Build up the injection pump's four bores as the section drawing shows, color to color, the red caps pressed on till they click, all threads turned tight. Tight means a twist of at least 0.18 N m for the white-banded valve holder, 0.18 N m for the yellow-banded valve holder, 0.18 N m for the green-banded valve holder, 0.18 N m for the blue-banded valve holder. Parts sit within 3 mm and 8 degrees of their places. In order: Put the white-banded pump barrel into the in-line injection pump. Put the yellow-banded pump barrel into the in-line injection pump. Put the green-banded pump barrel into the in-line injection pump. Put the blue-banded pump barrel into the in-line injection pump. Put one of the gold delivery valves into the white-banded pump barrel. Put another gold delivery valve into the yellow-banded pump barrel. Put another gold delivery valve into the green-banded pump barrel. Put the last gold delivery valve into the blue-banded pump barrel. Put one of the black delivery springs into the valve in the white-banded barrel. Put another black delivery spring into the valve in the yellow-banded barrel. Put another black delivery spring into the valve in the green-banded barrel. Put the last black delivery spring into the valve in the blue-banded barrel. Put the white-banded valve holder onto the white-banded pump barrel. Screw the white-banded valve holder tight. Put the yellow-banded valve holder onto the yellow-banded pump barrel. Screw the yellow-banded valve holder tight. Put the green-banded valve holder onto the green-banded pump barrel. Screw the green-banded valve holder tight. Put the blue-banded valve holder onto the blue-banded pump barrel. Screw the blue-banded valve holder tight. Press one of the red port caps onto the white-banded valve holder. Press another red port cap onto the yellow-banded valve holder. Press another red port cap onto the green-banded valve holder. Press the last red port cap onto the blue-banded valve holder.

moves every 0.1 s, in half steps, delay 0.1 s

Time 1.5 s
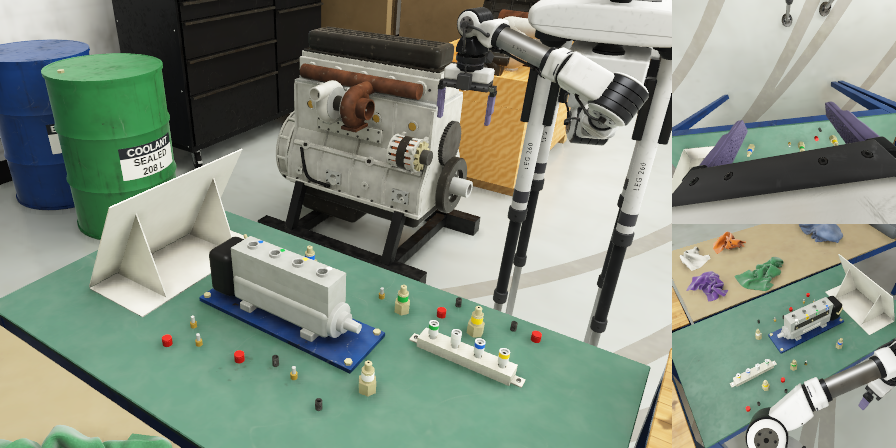C529 R581616592500600499588500453110e645585536

hold
R500494500
R500480500e500482500
R500466500e500466500
R500460500e500458500
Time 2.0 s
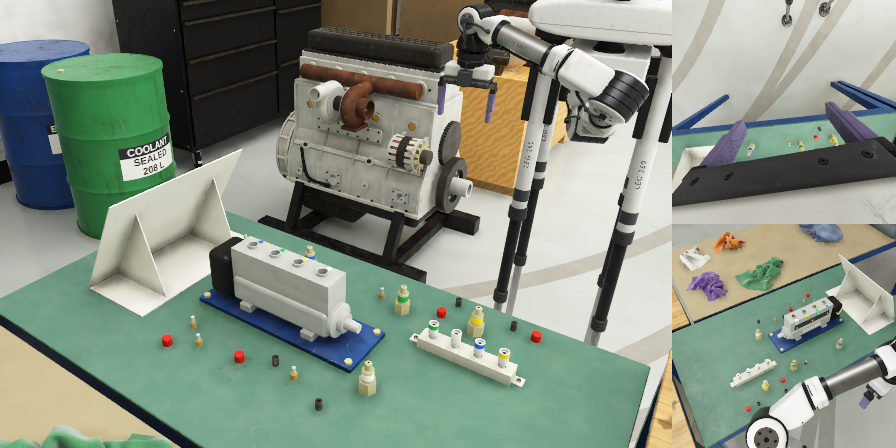C529 R581612592500600499588500453110e645581536

R500468500e501464498
R500482500e501478498
hold
hold
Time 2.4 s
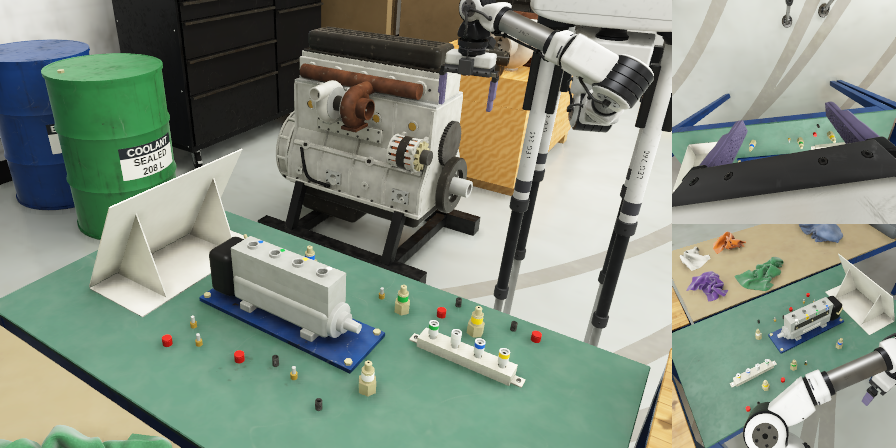C529 R581607592500600499588500453110e645576536

hold
R500498500
hold
B501499500
B502496501
B504493502
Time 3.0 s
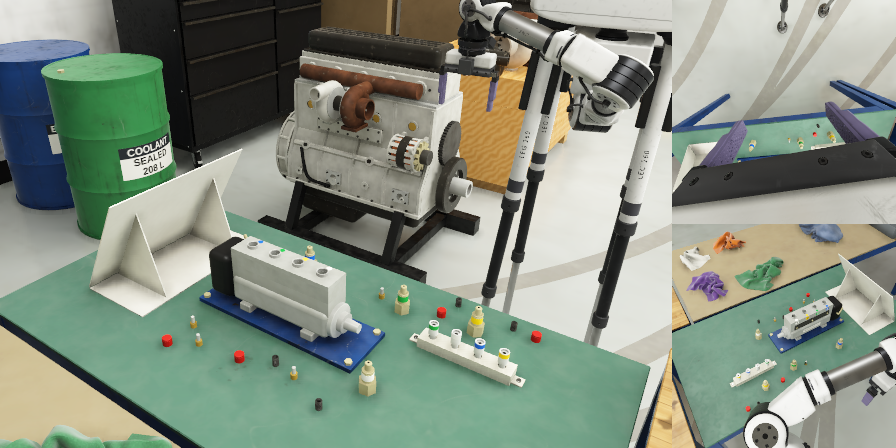C529 R581607592500600499588500453110e645576536

B506489502
B508485503
B510482504
B512479505
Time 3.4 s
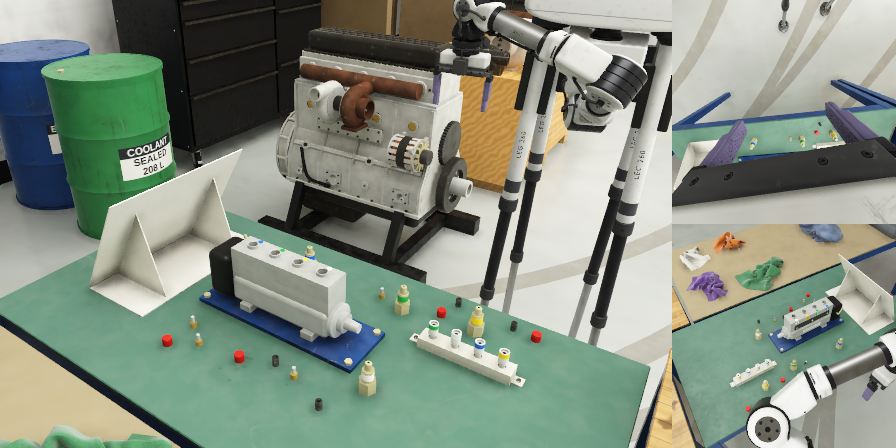C529 R576607591500600499589500454110e639576535

B514476505
B516473506
B517470506
B519467507
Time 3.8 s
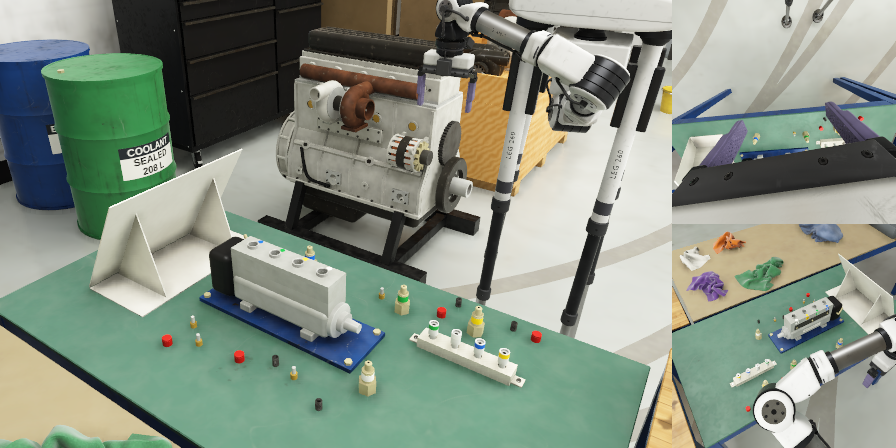C529 R564607589500600499589500455110e628576534

B520465508
B521463508
B522461508
B523459509
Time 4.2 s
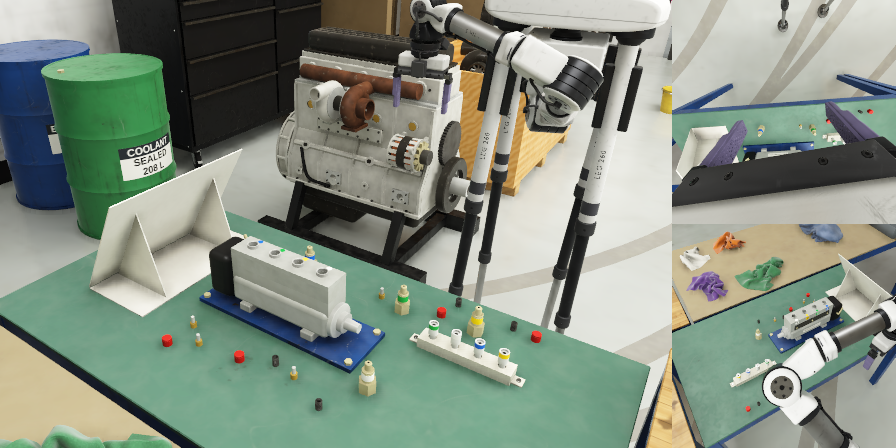C529 R548607585500600499590500457110e613576531

B524458509
B525457509
B525457509
B526456510
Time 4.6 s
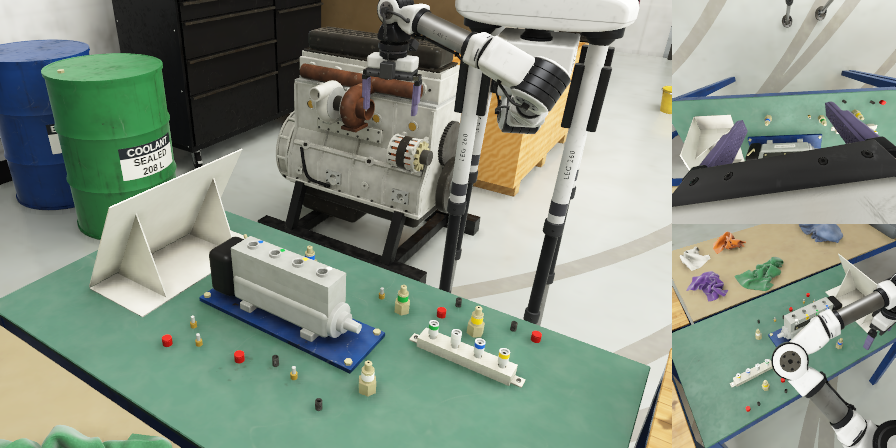C529 R529607580500600499592500460110e595576528

B526456510
B525455510
B525456509
B525457509
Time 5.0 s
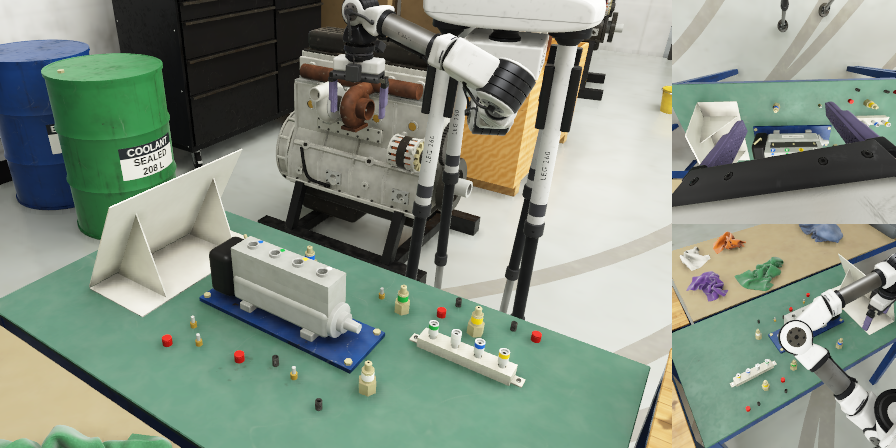C529 R509607574500600499593500463110e576576524

B524458509
B523459509
B523461509
B522463508
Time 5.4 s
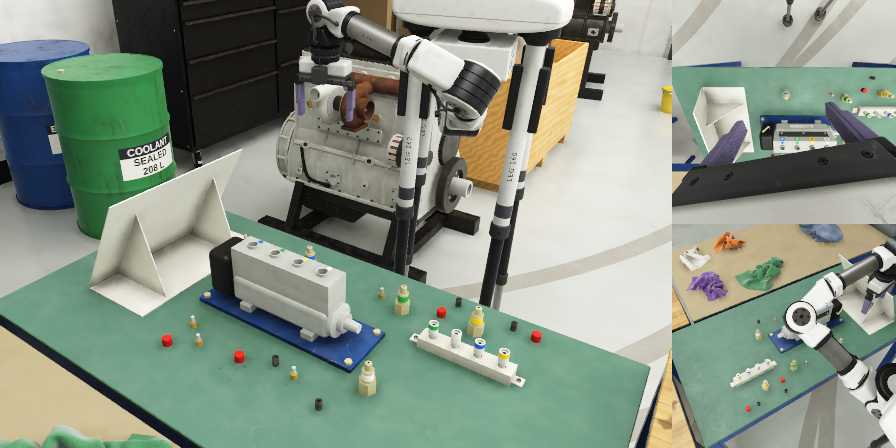C529 R491607568500600499594500465110e560576520

B520465508
B519467507
B517469506
B516472506
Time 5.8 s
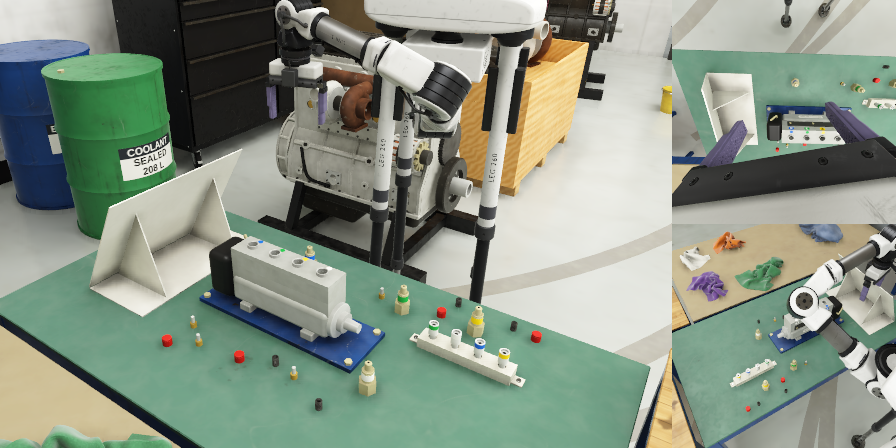C529 R475607563500600499594500467110e546576517

B514475506
B512478505
B510482504
B509485503
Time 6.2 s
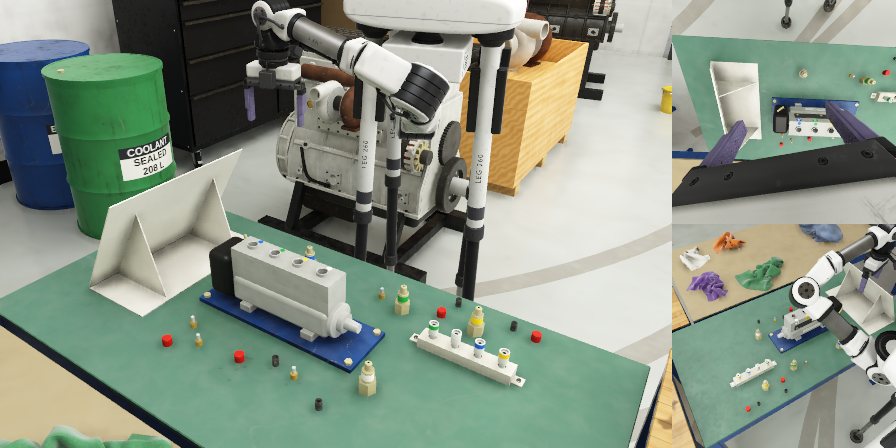C529 R465607559500600499595500469110e537576514

B507488502
B505492502
B502496501
hold
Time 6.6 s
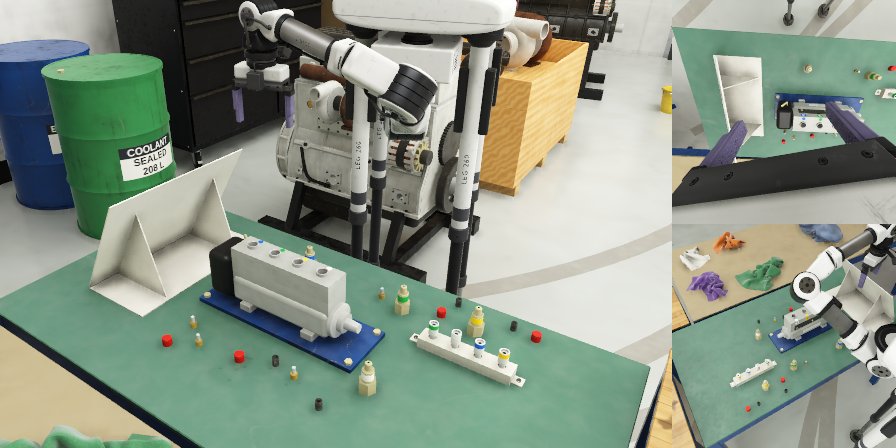C529 R460607557500600499595500469110e534576513

hold
hold
hold
R488508508500486500500
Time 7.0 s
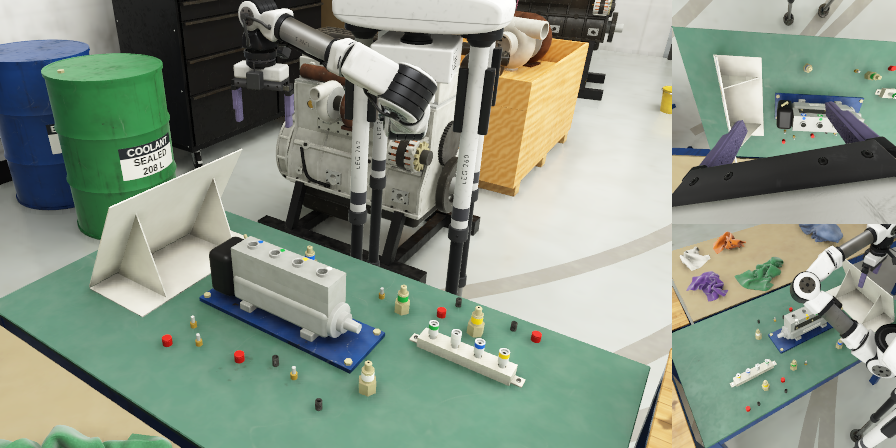C529 R461607557500600499595500469110e534576513

R472518518502470501500
R454530529502452501500e457494511
R439540538500436500500e431506512
R429546544500426500500e415520513
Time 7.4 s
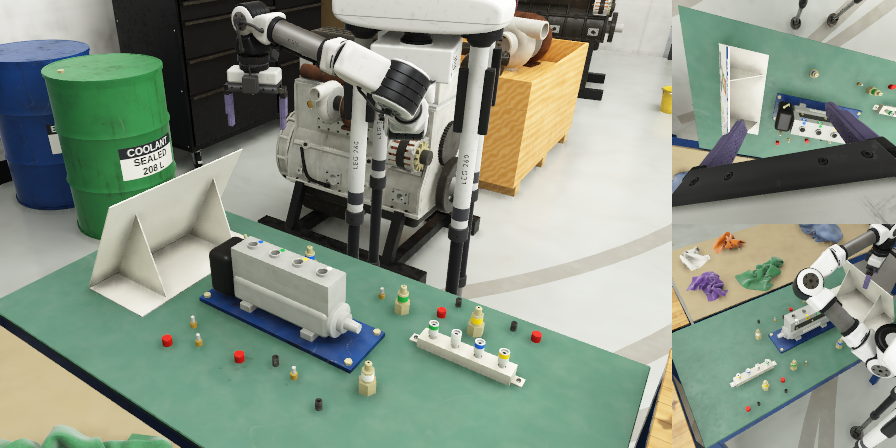C529 R453612562500600500600500497110e524575515

R428546546500424500500e420514520
R435542541500430500500e427520519
R445536534500440500500e439516518
R457528526500456500500
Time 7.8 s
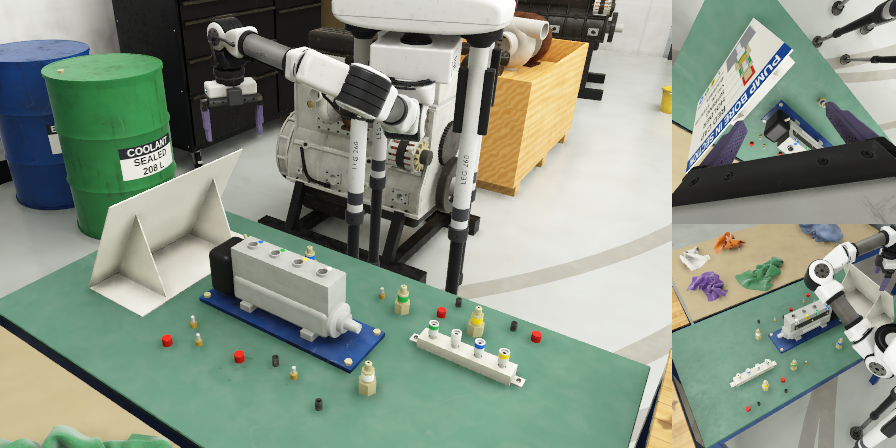C529 R438621571501600500587499549110e508578520

R471520520499468502500
R483512512501480503500e484506506
R490506507502490501500e487516500
R495504502500496500500e492514498
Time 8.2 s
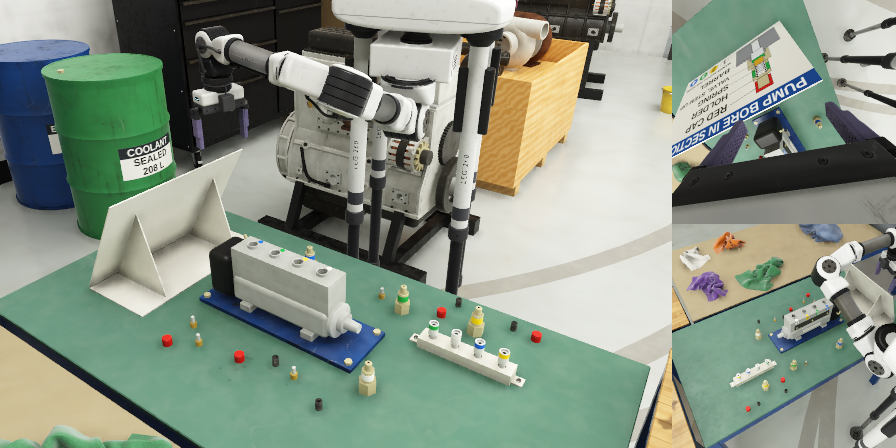C529 R432625574500600500575500566110e503580521

hold
hold
hold
hold
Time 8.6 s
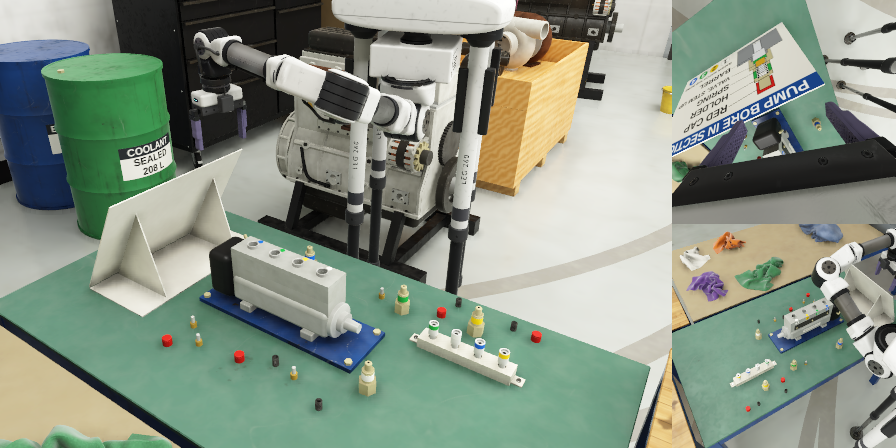C529 R432625574500600500574500567110e503580521

hold
hold
R507484494500500500460
R517472486500500500460
R542488466500500500460
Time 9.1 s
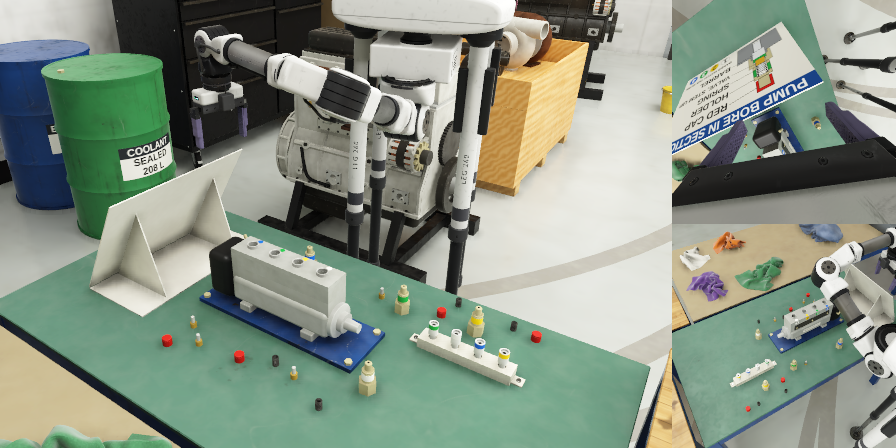C529 R434622573500600500574500567110e505579521

R566514447500500500500
R578528435500500500460
R581532434500500500460
R582534437501500498460
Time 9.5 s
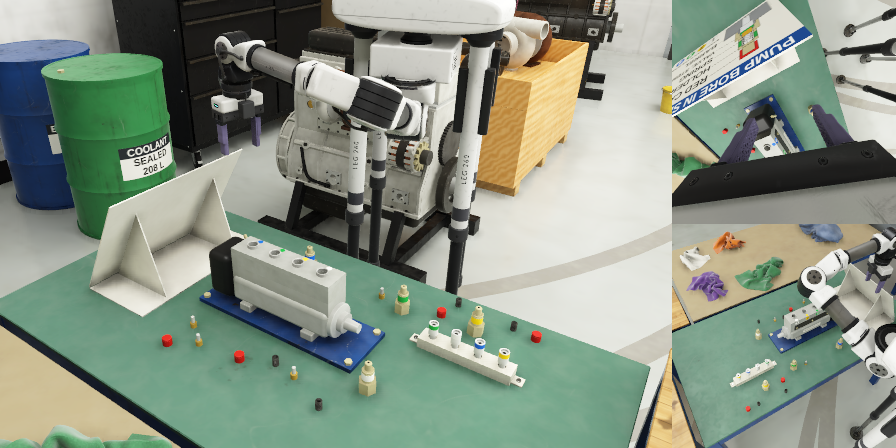C529 R450627560499600500574501567062e524583512

R582534437
R581534434500500500500
R581534434
R581534434
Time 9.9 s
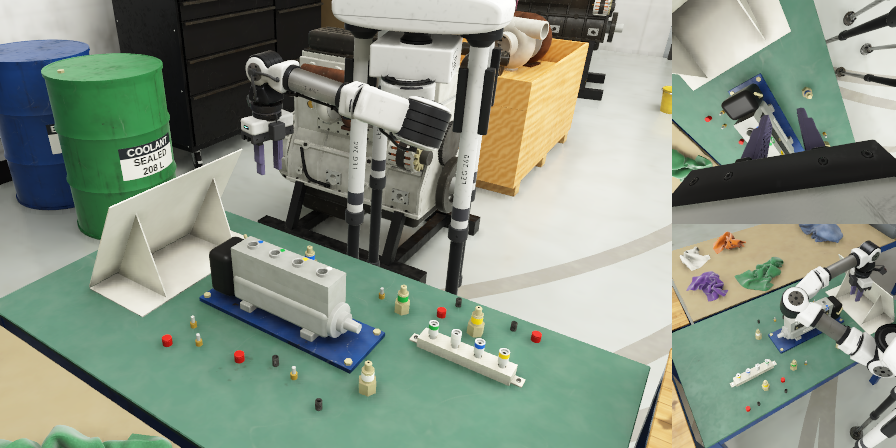C529 R468635546499600500574501567036e547591507

R580534436
R582534437
R583534435e612514525
R581534434e610510533
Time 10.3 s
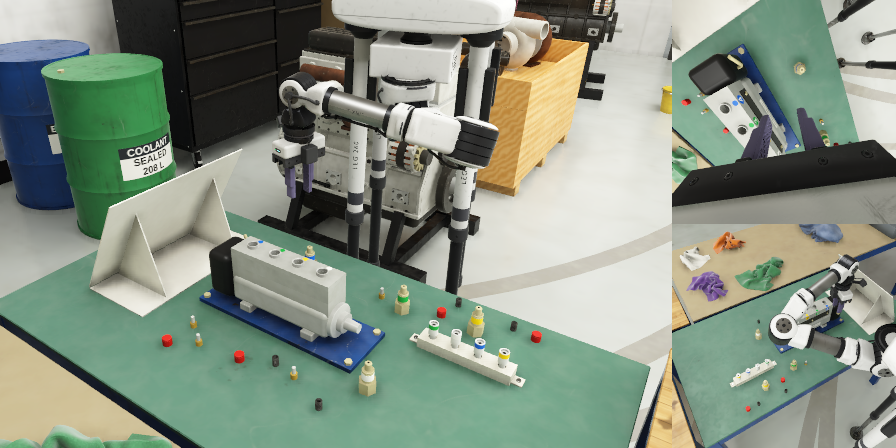C529 R486642533499600500574500567036e572598509

R581534434e602524536
R580534436
R581534434
R583534435
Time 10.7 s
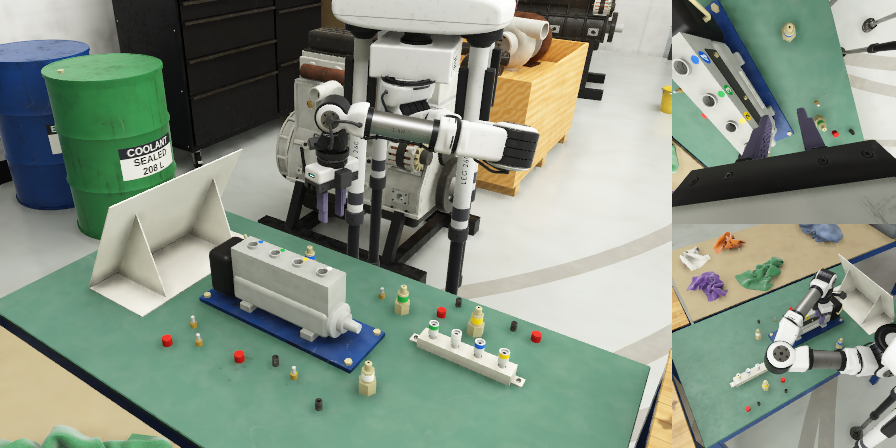C529 R504650519500600500574500567036e593605518

R582534437
R580534436
R581534434
R581536434
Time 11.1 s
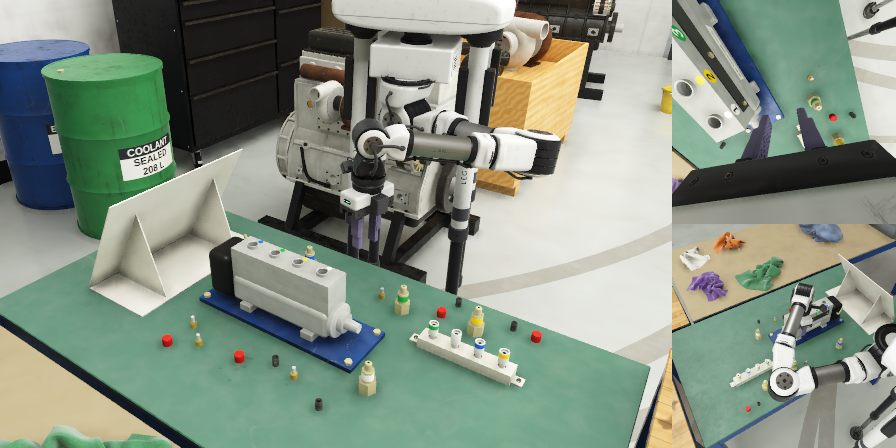C529 R522657505500600501574500567036e607612529

R580534436
R582534437
R583534435
R581534434
